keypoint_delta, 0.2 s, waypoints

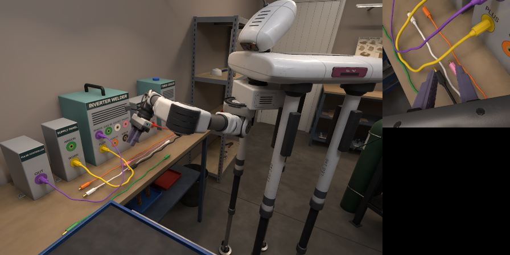R -260 432 833, -44 82 -37, -64 0 77, 30. Base. Camera 558, 1 39 92, 100 -3 0

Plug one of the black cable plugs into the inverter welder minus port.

R507539515541500484522501462 B500500501
